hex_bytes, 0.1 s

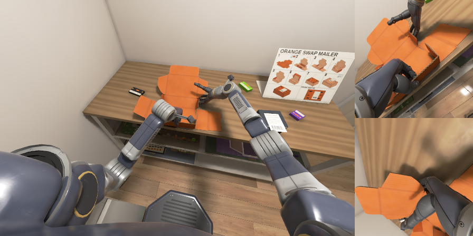R 120 531 616, -84 10 54, 22 96 18, 96, tips 15 -19 120, 21 110 122, 4 112 122, -12 113 119, -28 110 98. L -1 567 394, -1 100 -5, -34 -5 -94, 0, tips 16 -41 124, 21 -55 124, 4 -53 123, -12 -49 120, -28 -53 109. Base. Head 12 53. Camera 615, 0 80 60, 100 0 0

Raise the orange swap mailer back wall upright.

7887977E881A7C76F4000800800800800800800800800800800800800800800800800800800800800800FFF800800800800800800800800800800800800800800800800800800800800
